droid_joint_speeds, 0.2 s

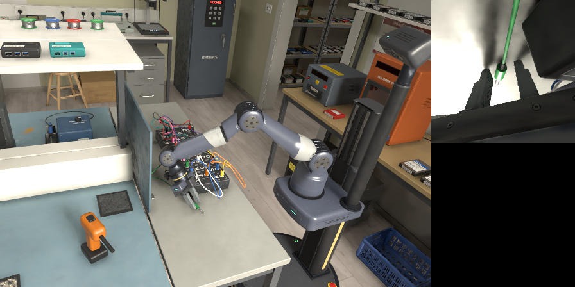R joints 15 67 50 18 94 28, 559 -65 16, -40 42 -81, -73 -68 0, 33. Torso joints 472. Base. Camera 997 852 924, -40 -75 -52, -91 41 12

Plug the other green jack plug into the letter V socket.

[-0.01, 0.00, 0.00, 0.00, 0.00, 0.00, 1.00, 0.000, 0.000, 0.000, 0.00]
